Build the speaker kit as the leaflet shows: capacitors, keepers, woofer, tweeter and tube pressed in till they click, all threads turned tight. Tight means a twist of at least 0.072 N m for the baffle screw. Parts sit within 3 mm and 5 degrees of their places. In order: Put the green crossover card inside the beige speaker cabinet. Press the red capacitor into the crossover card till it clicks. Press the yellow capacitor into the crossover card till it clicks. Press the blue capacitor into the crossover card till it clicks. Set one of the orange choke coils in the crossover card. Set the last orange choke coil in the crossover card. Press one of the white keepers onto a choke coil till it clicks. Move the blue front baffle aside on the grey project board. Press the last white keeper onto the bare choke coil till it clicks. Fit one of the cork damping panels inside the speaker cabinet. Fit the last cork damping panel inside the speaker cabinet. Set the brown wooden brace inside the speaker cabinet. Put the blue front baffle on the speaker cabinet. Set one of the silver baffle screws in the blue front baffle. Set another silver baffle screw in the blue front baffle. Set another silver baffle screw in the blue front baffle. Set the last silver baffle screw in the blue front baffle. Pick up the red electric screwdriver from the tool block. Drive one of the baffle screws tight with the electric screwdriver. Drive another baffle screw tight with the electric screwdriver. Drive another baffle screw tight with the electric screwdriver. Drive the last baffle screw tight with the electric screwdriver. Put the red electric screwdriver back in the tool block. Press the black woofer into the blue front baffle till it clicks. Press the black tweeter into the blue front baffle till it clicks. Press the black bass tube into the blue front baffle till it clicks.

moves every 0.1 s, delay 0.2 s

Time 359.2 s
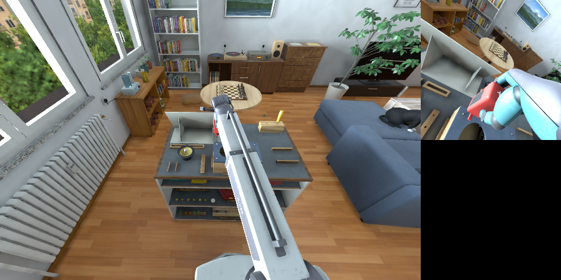C543 R508640440497600502517498599036t515519622i523570623m507570623r492529564l483531556e514596387

hold
Rt503529491i499487497m498485495
hold
R501507500
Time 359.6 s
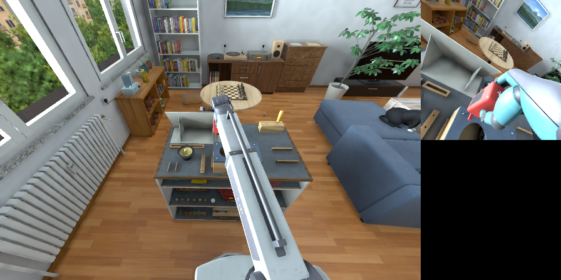C543 R508640440497600502518499598036t515519622i523570623m507570623r492529564l483531556e514596387

hold
R501507501499501500500
R501508501
hold
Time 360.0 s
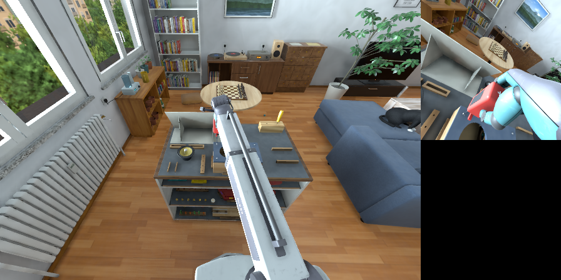C543 R508640440497600502518499598036t515519622i523570623m505570623r492529564l483531556e514596387

hold
hold
hold
R501508501499501500500
